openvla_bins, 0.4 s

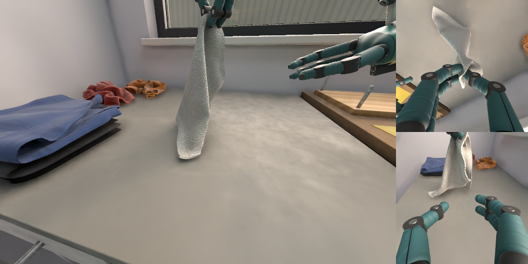R 215 -124 271, -88 18 45, 30 -51 81, 50, tips 0 -34 146, 12 33 147, -12 33 146. L 30 -234 272, 1 81 59, -59 -48 65, 0, tips 0 9 145, 12 -7 146, -12 -8 146. Base. Head 14 32. Camera 978, 0 -85 -52

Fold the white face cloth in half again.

125 126 131 129 127 129 101 128 128 128 128 128 128 128 128 128 128 127 128 128 128 128 0 128 128 128 128 128 128 128 128 128 128 128 128 128 128
